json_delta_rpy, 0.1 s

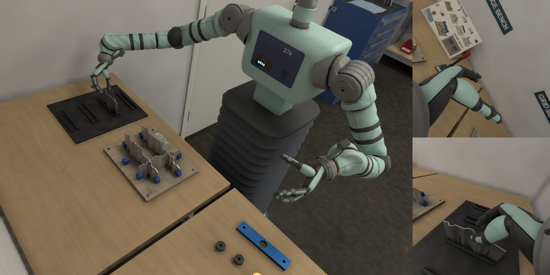R 441 -515 87, 1 58 -82, 100 -1 0, 18, tips 13 24 105, 18 55 106, 3 55 106. L 402 301 323, 64 -76 8, -72 -57 39, 81, tips 13 10 103, 18 -89 104, 3 -89 105. Base. Camera 924 456 854, -58 -46 -68, -72 67 17

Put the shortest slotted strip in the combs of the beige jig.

{"right": {"position": {"x": 0.3, "y": 3.9, "z": -10.2}, "grip": 0.18, "thumb": {"thumb_x": 0.8, "thumb_y": -0.9, "thumb_z": -1.0}}}
